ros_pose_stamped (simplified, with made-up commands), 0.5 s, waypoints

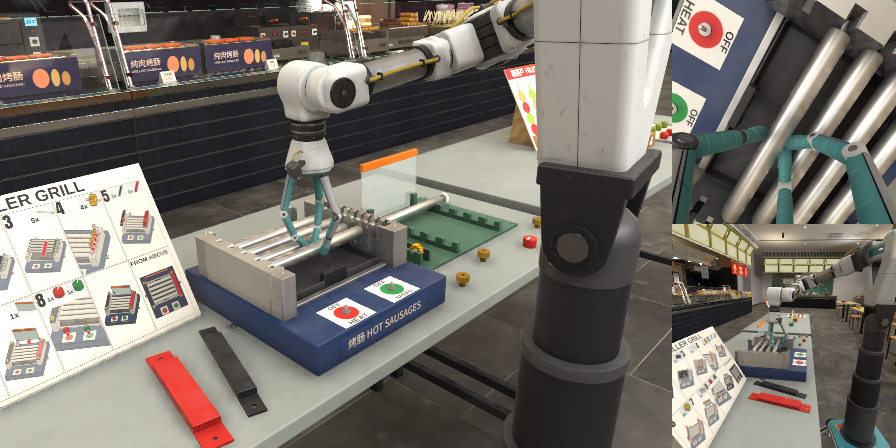R 499 -115 890, 0 -1 -100, 99 -14 0, 12, tips 0 -26 199, 4 4 199, -4 4 199. Base. Camera -140 641 1326, 57 -73 -37, -80 -61 -2
pose: {position: {x: 0.4991, y: -0.1146, z: 0.8903}, orientation: {x: 0.757, y: 0.654, z: -0.002, w: 0.004}}
gripper: {position: 0.0123}
thumb: {thumb_x: 0.0000, thumb_y: -0.0264, thumb_z: 0.1988}
index: {index_x: 0.0039, index_y: 0.0038, index_z: 0.1990}
middle: {middle_x: -0.0044, middle_y: 0.0039, middle_z: 0.1989}
base: {forward: 0.0000, left: 0.0000, turn_left: 0.000}

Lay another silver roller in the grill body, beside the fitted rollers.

pose: {position: {x: 0.4946, y: -0.1140, z: 0.8866}, orientation: {x: 0.756, y: 0.654, z: -0.001, w: 0.004}}
gripper: {position: 0.0040}
thumb: {thumb_x: 0.0000, thumb_y: -0.0179, thumb_z: 0.1968}
index: {index_x: 0.0024, index_y: 0.0013, index_z: 0.1955}
middle: {middle_x: -0.0024, middle_y: 0.0014, middle_z: 0.1954}
base: {forward: 0.0000, left: -0.0001, turn_left: 0.000}
